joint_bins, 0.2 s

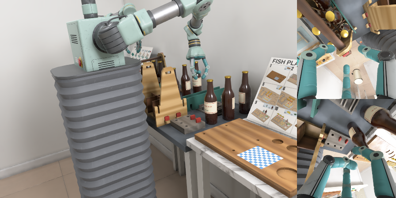R joints 111 16 -127 96 -96 93 -51, 470 -152 229, -15 -29 -94, 3 -96 29, 28, tips 0 17 119, 21 12 147, -21 13 147. L joints 105 70 -85 130 -116 124 -71, 347 317 349, 0 -3 -100, 0 -100 3, 63, tips 0 39 147, 34 -20 147, -34 -20 147. Torso joints 495. Base. Camera -257 -1131 538, 39 87 -31, 89 -44 -11

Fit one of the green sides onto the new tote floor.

128 129 128 128 128 128 128 50 128 128 128 128 128 128 128 128 128 128 127 128 128 128 128 129 112 128 128 128 128 128 128 128 128 128 128 128 128 128
